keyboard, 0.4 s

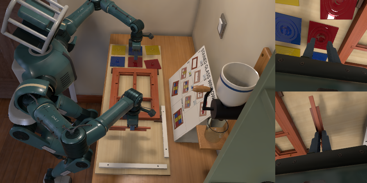R 16 1032 708, 0 100 0, -1 0 -100, 7. L 31 1052 1235, 0 100 0, -1 0 -100, 32. Base. Camera 1118, 3 74 67, 100 -4 0

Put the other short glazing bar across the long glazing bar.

R> d8 r4 w82 i1 x7
